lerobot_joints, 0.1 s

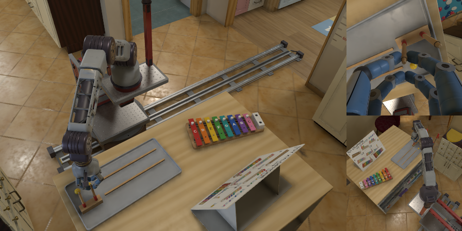R joints 39 46 65 0 69 71, 850 -441 134, 1 0 -100, -35 -94 0, 4, tips 18 -10 146, 18 10 146, -18 6 146, -18 -5 145. Torso joints 333. Base. Camera 1509 -539 1204, -54 39 -75, 56 83 2
{"j1.pos": 39.2, "j2.pos": 45.8, "j3.pos": 64.9, "j4.pos": 0.4, "j5.pos": 68.8, "j6.pos": 71.2, "grip.pos": 3, "thumb_x.pos": 18.0, "thumb_y.pos": -9.5, "thumb_z.pos": 145.9, "index_x.pos": 18.4, "index_y.pos": 10.2, "index_z.pos": 145.7, "middle_x.pos": -18.4, "middle_y.pos": 6.4, "middle_z.pos": 145.6, "ring_x.pos": -18.4, "ring_y.pos": -4.8, "ring_z.pos": 145.5, "t1.pos": 333.1, "forward.pos": 0.0, "left.pos": 0.0, "turn_left.pos": 0.0}

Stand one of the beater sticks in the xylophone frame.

{"j1.pos": 39.2, "j2.pos": 45.0, "j3.pos": 63.4, "j4.pos": 0.4, "j5.pos": 71.1, "j6.pos": 71.3, "grip.pos": 0, "thumb_x.pos": 18.0, "thumb_y.pos": -0.6, "thumb_z.pos": 142.2, "index_x.pos": 18.4, "index_y.pos": -1.8, "index_z.pos": 140.2, "middle_x.pos": -18.4, "middle_y.pos": -4.7, "middle_z.pos": 140.3, "ring_x.pos": -18.4, "ring_y.pos": 6.2, "ring_z.pos": 139.5, "t1.pos": 333.1, "forward.pos": 0.0, "left.pos": 0.0, "turn_left.pos": 0.0}
